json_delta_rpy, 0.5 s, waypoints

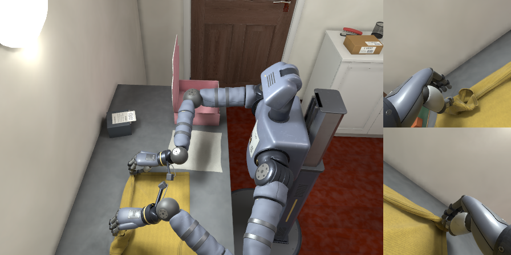R 615 126 845, 56 5 -83, 82 7 56, 0, tips 15 42 123, 21 54 126, 4 54 125, -12 49 122, -28 51 110. L 581 391 893, 35 3 -93, -93 -8 -36, 19, tips 14 -29 123, 22 -64 127, 4 -64 125, -12 -65 122, -28 -67 109. Base. Camera 293 864 1879, 7 -71 -70, -99 -11 1

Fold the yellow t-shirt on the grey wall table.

{"right": {"position": {"x": 0.1, "y": -0.2, "z": -0.1}, "rotation": {"roll": 0.0, "pitch": 0.1, "yaw": 0.0}, "thumb": {"thumb_x": 1.5, "thumb_y": 12.2, "thumb_z": -5.0}, "index": {"index_x": -0.9, "index_y": -9.0, "index_z": -3.2}, "middle": {"middle_x": 0.5, "middle_y": -3.1, "middle_z": -1.2}, "ring": {"ring_x": 0.0, "ring_y": 0.5, "ring_z": 0.0}, "little": {"little_x": 0.1, "little_y": 0.0, "little_z": 0.0}}, "left": {"position": {"x": 22.8, "y": -17.4, "z": -16.6}, "rotation": {"roll": -0.8, "pitch": 10.8, "yaw": -0.2}, "grip": 0.29, "thumb": {"thumb_x": 1.3, "thumb_y": 3.9, "thumb_z": 0.9}, "index": {"index_x": -1.1, "index_y": -4.3, "index_z": -1.8}, "middle": {"middle_x": 0.0, "middle_y": -3.9, "middle_z": -0.5}, "ring": {"ring_x": 0.0, "ring_y": -3.9, "ring_z": 0.0}, "little": {"little_x": 0.0, "little_y": -3.8, "little_z": 0.0}}}
